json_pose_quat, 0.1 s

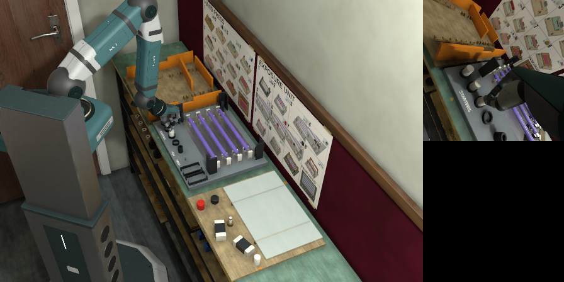R 395 -192 895, -3 -8 -100, 91 -42 1, 0, tips 15 39 124, 17 50 125, 6 44 73. Base. Camera -989 -807 2225, 70 22 -68, 31 -95 0
{"arm": {"position": [0.395, -0.192, 0.895], "rotation": [0.028, 0.842, 0.538, -0.035], "gripper": 0.000, "thumb": [0.015, 0.039, 0.124], "index": [0.017, 0.050, 0.125], "middle": [0.006, 0.044, 0.073]}, "base": [0.000, 0.000, 0.000]}

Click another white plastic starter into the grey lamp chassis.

{"arm": {"position": [0.393, -0.192, 0.886], "rotation": [0.024, 0.842, 0.538, -0.037], "thumb": [0.015, 0.045, 0.122], "index": [0.018, 0.044, 0.123], "middle": [0.006, 0.044, 0.070]}}
